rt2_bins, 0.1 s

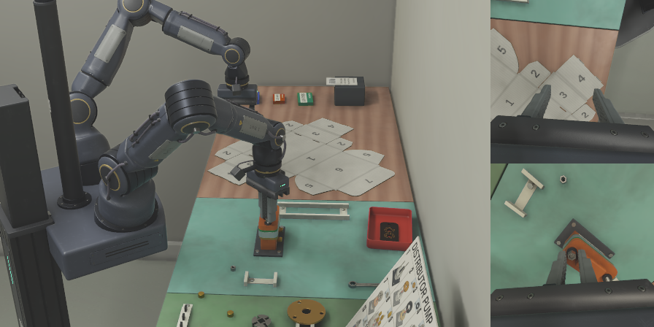R 364 -335 968, -1 0 -100, -17 99 0, 18. L 490 42 1043, 0 0 -100, -82 57 0, 65. Base. Camera -436 -1711 1911, 42 79 -45, 87 -49 -3

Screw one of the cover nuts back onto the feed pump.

0 128 128 128 128 127 129 255 128 128 128 128 128 128 104 128 128 128
